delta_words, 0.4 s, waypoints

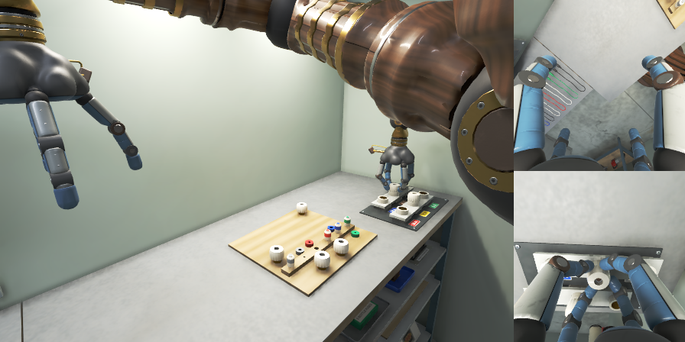R 563 434 1072, 0 100 0, 100 0 -3, 33, tips 0 -27 178, 24 -10 177, 9 26 177, -28 12 177. L -302 110 377, 0 100 0, 76 0 65, 195, tips 0 110 179, 110 0 179, 0 -110 179, -110 0 179. Base. Camera 501, -2 30 95, 100 5 0

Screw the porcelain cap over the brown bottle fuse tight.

R right 1 near 2 cw 1 open 3t500498500i501500500m500501500r499500500 L left 1 near 1 B500500500
